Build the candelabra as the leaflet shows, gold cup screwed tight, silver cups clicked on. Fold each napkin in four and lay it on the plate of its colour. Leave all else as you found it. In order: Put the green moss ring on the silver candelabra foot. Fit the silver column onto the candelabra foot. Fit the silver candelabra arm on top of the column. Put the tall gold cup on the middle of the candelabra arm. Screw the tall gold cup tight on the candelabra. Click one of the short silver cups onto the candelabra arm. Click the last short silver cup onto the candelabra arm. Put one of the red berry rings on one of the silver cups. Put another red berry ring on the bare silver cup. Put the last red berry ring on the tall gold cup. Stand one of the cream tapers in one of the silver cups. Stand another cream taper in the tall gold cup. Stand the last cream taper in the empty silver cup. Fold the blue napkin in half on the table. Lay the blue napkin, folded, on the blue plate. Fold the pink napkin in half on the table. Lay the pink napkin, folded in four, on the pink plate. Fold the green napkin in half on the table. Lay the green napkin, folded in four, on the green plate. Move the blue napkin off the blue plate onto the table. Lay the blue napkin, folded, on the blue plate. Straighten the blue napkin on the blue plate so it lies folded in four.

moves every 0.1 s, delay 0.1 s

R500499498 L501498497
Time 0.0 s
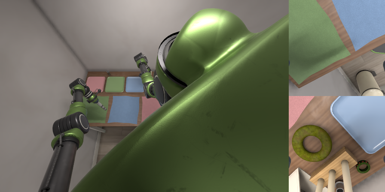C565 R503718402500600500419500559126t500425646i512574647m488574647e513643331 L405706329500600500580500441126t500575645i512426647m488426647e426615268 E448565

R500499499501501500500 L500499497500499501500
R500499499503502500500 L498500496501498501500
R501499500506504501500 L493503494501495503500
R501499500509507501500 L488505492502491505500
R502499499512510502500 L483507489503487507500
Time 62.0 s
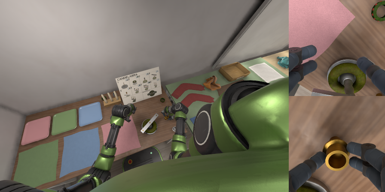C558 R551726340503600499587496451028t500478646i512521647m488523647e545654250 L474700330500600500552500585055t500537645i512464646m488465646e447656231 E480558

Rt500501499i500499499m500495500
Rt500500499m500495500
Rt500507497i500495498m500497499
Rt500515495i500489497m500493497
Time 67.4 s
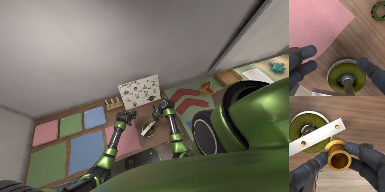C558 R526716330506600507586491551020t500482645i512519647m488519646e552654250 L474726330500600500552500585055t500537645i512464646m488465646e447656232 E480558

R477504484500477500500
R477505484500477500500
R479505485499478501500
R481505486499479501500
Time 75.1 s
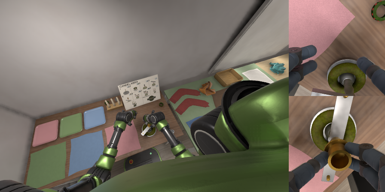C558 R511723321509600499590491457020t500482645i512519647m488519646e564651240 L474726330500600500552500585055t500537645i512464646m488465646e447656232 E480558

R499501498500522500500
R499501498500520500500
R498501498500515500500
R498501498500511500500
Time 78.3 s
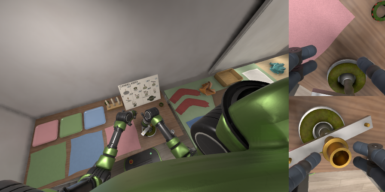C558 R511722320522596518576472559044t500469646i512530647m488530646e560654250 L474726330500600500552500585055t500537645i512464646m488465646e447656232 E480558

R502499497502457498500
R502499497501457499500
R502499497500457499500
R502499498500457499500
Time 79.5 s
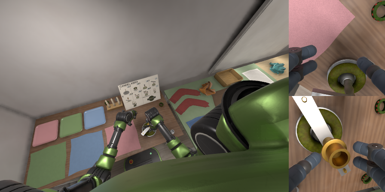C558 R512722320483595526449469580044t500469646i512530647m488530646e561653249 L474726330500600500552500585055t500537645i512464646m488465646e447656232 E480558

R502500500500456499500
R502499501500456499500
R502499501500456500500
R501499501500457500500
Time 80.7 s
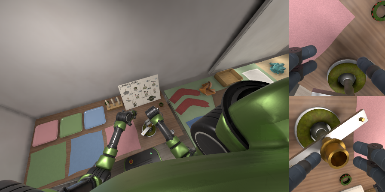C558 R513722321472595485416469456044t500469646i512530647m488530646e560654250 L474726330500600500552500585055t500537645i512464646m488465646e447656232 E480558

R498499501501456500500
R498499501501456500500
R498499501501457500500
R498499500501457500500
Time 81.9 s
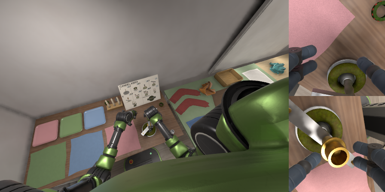C558 R512722322506595470517469406044t500469646i512530647m488530646e559654251 L474726330500600500552500585055t500537645i512464646m488465646e447656232 E480558

R500500499500497500500
hold
hold
Rt500505500i500496500m500497500
Ri500495500m500496500
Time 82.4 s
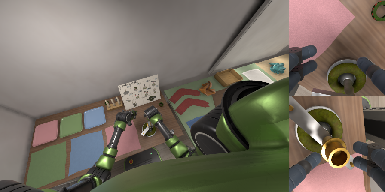C558 R512722322507595470521469407044t500469646i512530647m488530646e559654251 L474726330500600500552500585055t500537645i512464646m488465646e447656232 E480558

R500500499t500505500i500495500
R501500500t500505500i500495500m500496500
Rt500505500i500495500m500496500
Rt500505500i500495500m500496500
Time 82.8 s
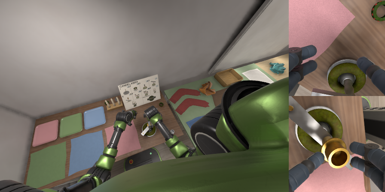C558 R512722322507595470521469407034t500475646i512525647m488526646e559654251 L474726330500600500552500585055t500537645i512464646m488465646e447656232 E480558

Rt500505500i500495500m500496500
Rt500505500i500495500m500496501
Rt500501500i500499500
Rt500508497i500494498m500495499
Rt500517492i500487495m500488495
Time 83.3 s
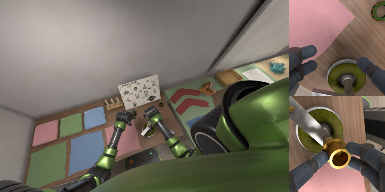C558 R512722322507595470521469407025t500479646i512521647m488522647e559654251 L474726330500600500552500585055t500537645i512464646m488465646e447656232 E480558

Rt500524489i500482493m500483493
hold
Ri500482493m500483493
R500499498500501500500
R500499499500503500500
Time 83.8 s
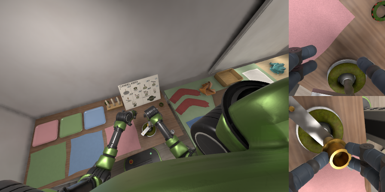C558 R512722322507595470521469407021t500482644i512519646m488520646e559654251 L474726330500600500552500585055t500537645i512464646m488465646e447656231 E480558

R500499499500507500500
R501499499499511500500
R501499499499517500500
R501499499499522500500
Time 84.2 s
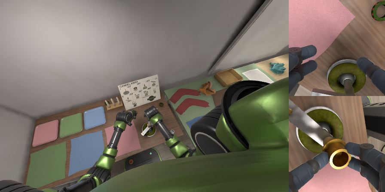C558 R512722322504595469514469406021t500482644i512519646m488520646e559654251 L474726330500600500552500585055t500537645i512464646m488465646e447656232 E480558

R501499499500526500500
R502499498500528500500
R502499498500529499500
R502499498500529499500
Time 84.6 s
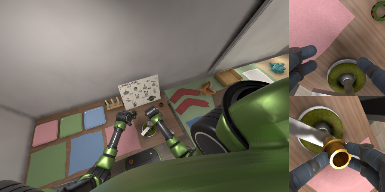C558 R512722322495595469486469406021t500482644i512519646m488520646e559654251 L474726330500600500552500585055t500537645i512464646m488465646e447656231 E480558

R501499498500529499500
R501499498500530500500
R501499498500530500500
R502499498499530500500
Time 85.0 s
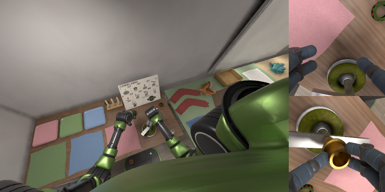C558 R513722322486595473456469416021t500482644i512519646m488520646e559654250 L474726330500600500552500585055t500537645i512464646m488465646e447656231 E480558

R501499498499529500500
R501499498499529500500
R501499498500530500500
R501499498500530500500
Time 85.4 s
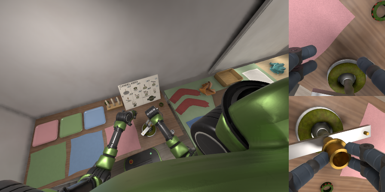C558 R513722322478595479431469435021t500482644i512519646m488520646e559654250 L474726330500600500552500585055t500537645i512464646m488465646e447656232 E480558

R501499498500530500500
R501499498500529500500
R500499498500529500500
R500499498500529500500
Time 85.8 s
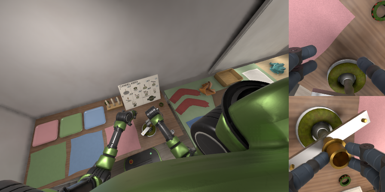C558 R513722322472595488413469462021t500482644i512519646m488520646e560654250 L474726330500600500552500585055t500537645i512464646m488465646e447656232 E480558

R500499498500530501500
R500499498500530501500
R500499498500530501500
R500499498500530500500
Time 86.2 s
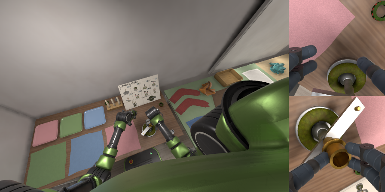C558 R513722321469595498405469493021t500482644i512519646m488520646e560654250 L474726330500600500552500585055t500537645i512464646m488465646e447656232 E480558

R499499498500529500500t500520491m500482493
R499499498500529500500
R499499498500529501500
R499499498500530501500
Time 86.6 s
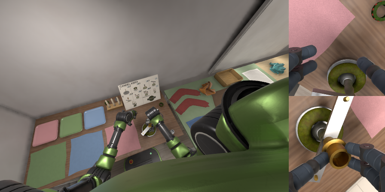C558 R513722321471595508408470524021t500482644i512519646m488520646e561654249 L474726330500600500552500585055t500537645i512464646m488465646e447656232 E480558

R499499498500530501500
R499499498500530501500
R499499498500530501500
R499499498500530501500
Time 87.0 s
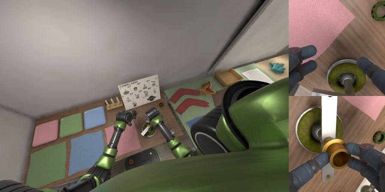C558 R513722321475595518421469554021t500482644i512519646m488520646e561653249 L474726330500600500552500585055t500537645i512464646m488465646e447656232 E480558

R499499499500529500500
R499499499500529500500
R498499499500529500500
R498499499500530501500
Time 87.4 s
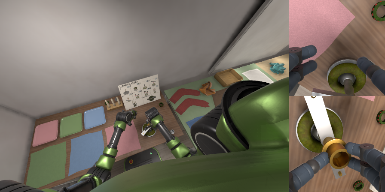C558 R513722320482595525443470576021t500482644i512519646m488520646e561653249 L474726330500600500552500585055t500537645i512464646m488465646e447656232 E480558

R498499499500530501500
R498499499501530501500
R498499499501530501500
R498499499501530501500
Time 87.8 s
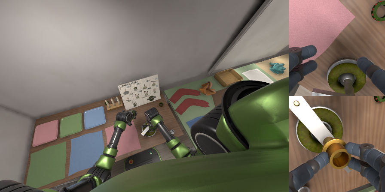C558 R512722320491595529472469591021t500482644i512519646m488520646e561654249 L474726330500600500552500585055t500537645i512464646m488465646e447656232 E480558

R498499500500530501500
R499499500500530501500
R499499500500530500500
R499499500501530500500
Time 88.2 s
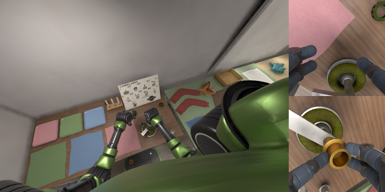C558 R512722320501595530504470595021t500482644i512519646m488520646e561654250 L474726330500600500552500585055t500537645i512464646m488465646e447656232 E480558

R498499500501530500500
R499499500501530501500
R499499500501530501500
R499499500501530501500
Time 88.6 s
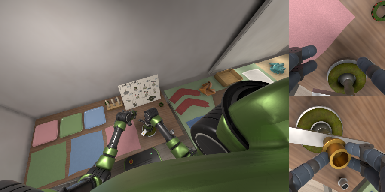C558 R512722320512595528535469588021t500482644i512519646m488520646e561654250 L474726330500600500552500585055t500537645i512464646m488465646e447656232 E480558

R499499501501529500500
R499499501501529500500
R499499501501530500500
R499499501501530500500
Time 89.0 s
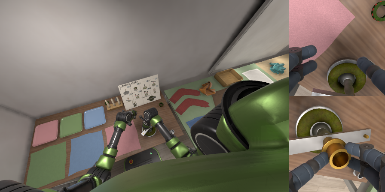C558 R511722320520595523562469572021t500482644i512519646m488520646e561654250 L474726330500600500552500585055t500537645i512464646m488465646e447656232 E480558

R499499501501530500500
R499499501501530500500t500520492i500482493
R500499501501530500500
R500499501501530500500
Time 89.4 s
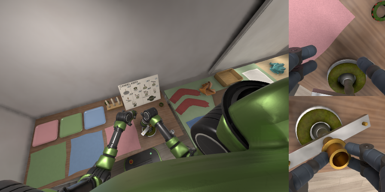C558 R511722321527595515583469547021t500482644i512519646m488520646e561654251 L474726330500600500552500585055t500537645i512464646m488465646e447656232 E480558

R500499501501530500500
R500499501501529500500
R500499501501529500500
R500499501500530500500
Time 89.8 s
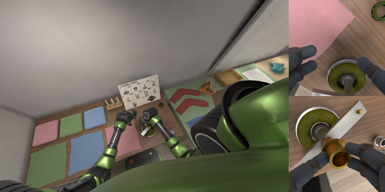C558 R511722321531595505594469517021t500481644i512519646m488520646e560654251 L474726330500600500552500585055t500537645i512464646m488465646e447656231 E480558

R500499501500530500500
R500499501501530500500
R501499501501530499500
R501499501501530499500
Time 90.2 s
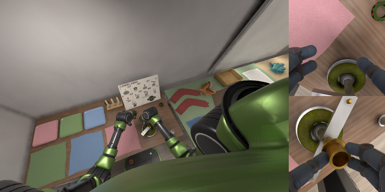C558 R511722321530595495594469485021t500482644i512519646m488520646e560654251 L474726330500600500552500585055t500537645i512464646m488465646e447656231 E480558

R501499501500529499500
R501499501500529500500
R501499501501527500500
R501499500501523500500
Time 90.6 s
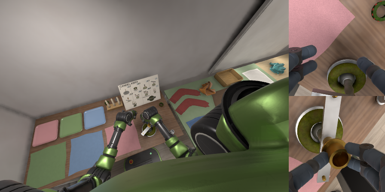C558 R511722322527595485584469455021t500482644i512519646m488520646e560654251 L474726330500600500552500585055t500537645i512464646m488465646e447656231 E480558

R501499500501518499500
R500499500500513499500m500481492
R500499500500508499500
hold
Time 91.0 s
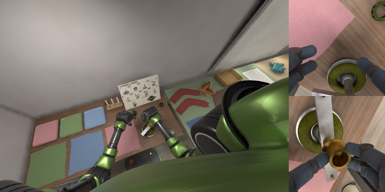C558 R511722322524595480573469439021t500482644i512519646m488520646e559654251 L474726330500600500552500585055t500537645i512464646m488465646e447656232 E480558

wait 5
R500498500
hold
hold
Rt500510497i500491497m500490497
Rt500500499i500499500m500499500
Rt500499500i500501500m500501500
Rt500498500i500503500m500503500
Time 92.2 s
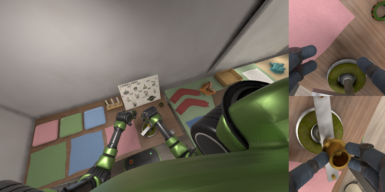C558 R511722322524595480572469438024t500480645i512520647m488521646e559654252 L474726330500600500552500585055t500537645i512464646m488465646e447656232 E480558

Rt500497500i500503500m500503500
Rt500491500i500508499m500508499
Rt500490501i500508500m500509500
Rm500506500
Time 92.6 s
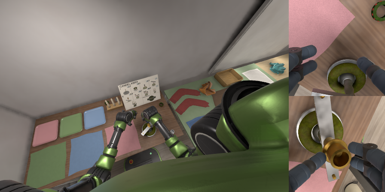C558 R511722322524595480572469438034t500475645i512525646m488527646e559654252 L474726330500600500552500585055t500537645i512464646m488465646e447656232 E480558

Rm500502500
Ri500501500
Rm500499500
hold
R500500499500499500500
R500500499500496500500
R499499498500491500500
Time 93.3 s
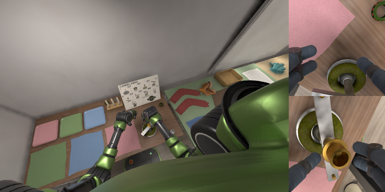C558 R511722322524595480572469438044t500469646i512530646m488530646e559654252 L474726330500600500552500585055t500537645i512464646m488465646e447656232 E480558

R499499498500485500500
R499499498500478500500
R499499497500470500500
R499499497500464500500
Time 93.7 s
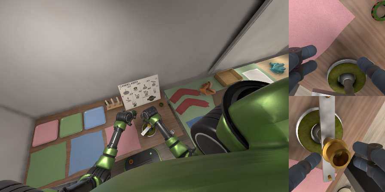C558 R511722322527595483580469449044t500469646i512530646m488530646e559654252 L474726330500600500552500585055t500537645i512464646m488465646e447656232 E480558

R499500497500458500500
R499500496500455501500
R500499496500453501500
R500499496500453500500
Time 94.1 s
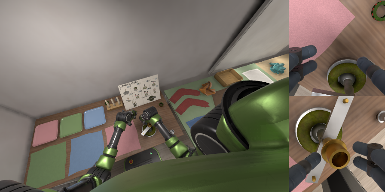C558 R511722322531595495593468482044t500469646i512530646m488530646e560654252 L474726330500600500552500585055t500537645i512464646m488465646e447656232 E480558

R500499496500453500500
R500499496500453500500
R501499496499453500500
R502499497499453500500
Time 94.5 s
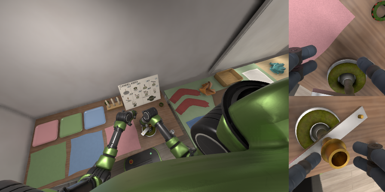C558 R511722321529595513587468538044t500469646i512530646m488530646e560654251 L474726330500600500552500585055t500537645i512464646m488465646e447656232 E480558

R502500497499453500500
R502500497500452500500
R502500497500452500500
R502499497500453500500
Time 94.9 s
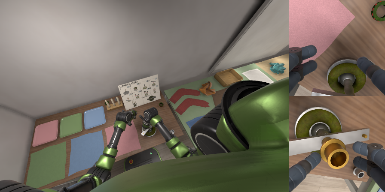C558 R511722321518595526555469577044t500469646i512530646m488530646e561654250 L474726330500600500552500585055t500537645i512464646m488465646e447656232 E480558

R502499498500453500500
R503499499500453500500
R503500499499453500500
R503500499499453500500
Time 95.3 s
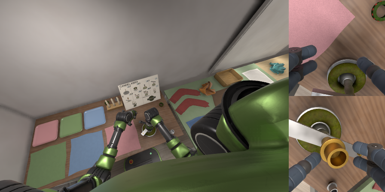C558 R512722321502595532508468595044t500469646i512530646m488530646e561654249 L474726330500600500552500585055t500537645i512464646m488465646e447656232 E480558

R502500499500453500500
R503499499500452499500
R502499499500452499500
R502499500500452499500
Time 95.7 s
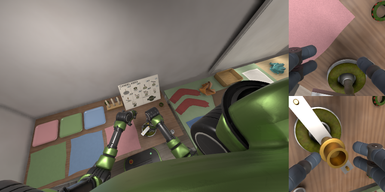C558 R512722321486595528459469585044t500469646i512530646m488530646e561654249 L474726330500600500552500585055t500537645i512464646m488465646e447656232 E480558

R502499501500453500500
R502500501500453500500
R502500501500453500500
R502500501501452499500
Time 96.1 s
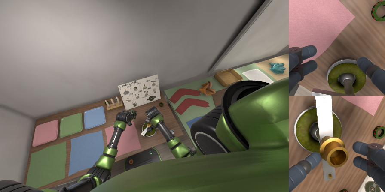C558 R513722321473595516421469552044t500469646i512530646m488530646e560654249 L474726330500600500552500585055t500537645i512464646m488465646e447656232 E480558

R501499501501452499500
R501499501501452499500
R500499501500453500500
R500499502500453500500
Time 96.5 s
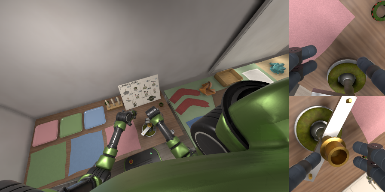C558 R513722322469595501405469503044t500469646i512530646m488530646e560654250 L474726330500600500552500585055t500537645i512464646m488465646e447656232 E480558

R500499502500453500500
R499500501501453500500
R499500501501453500500
R498500501501452500500
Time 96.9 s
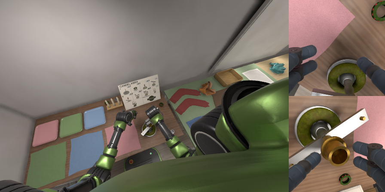C558 R513722322471595486414468460044t500469646i512530646m488530646e559654250 L474726330500600500552500585055t500537645i512464646m488465646e447656232 E480558

R498499501501452500500
R498499501501452500500
R498499501501453500500
R498499500501454500500
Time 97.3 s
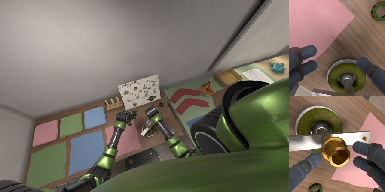C558 R512722322484595473452468418044t500469646i512530646m488530646e559654251 L474726330500600500552500585055t500537645i512464646m488465646e447656232 E480558

R498499500500457500500
R498500499500462500500
R498500499501468500500
R499500499501475500500
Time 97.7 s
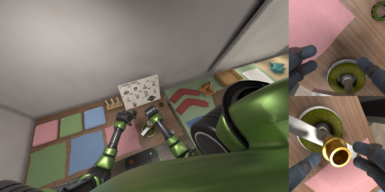C558 R512722323499595468497468405044t500469646i512530646m488530646e559654252 L474726330500600500552500585055t500537645i512464646m488465646e447656232 E480558

R499499499501482500500
R499499499500489500500
hold
hold
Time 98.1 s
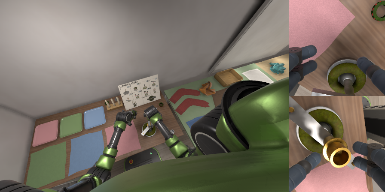C558 R512722323507595470520469407044t500469646i512530646m488530646e559654252 L474726330500600500552500585055t500537645i512464646m488465646e447656232 E480558

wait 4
R501500499
R501500498
hold
hold
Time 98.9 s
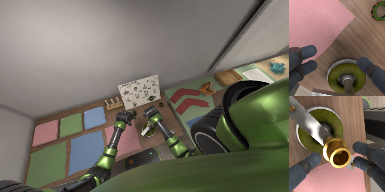C558 R512722323507595470521469407044t500469646i512530646m488530646e559654252 L474726330500600500552500585055t500537645i512464646m488465646e447656232 E480558

hold
R500500499t500505500i500496500m500496500
Ri500495500
R500500498t500505500m500496500
R500500498t500505500i500495500m500496500
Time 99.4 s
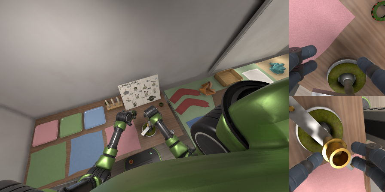C558 R512722322507595470521469407037t500473646i512527646m488527646e559654252 L474726330500600500552500585055t500537645i512464646m488465646e447656232 E480558

R501500498500500501500t500505500i500495500m500496500
Rt500505500m500496500
Rt500505500i500495500m500496500
R500500499t500501500i500495500m500496500
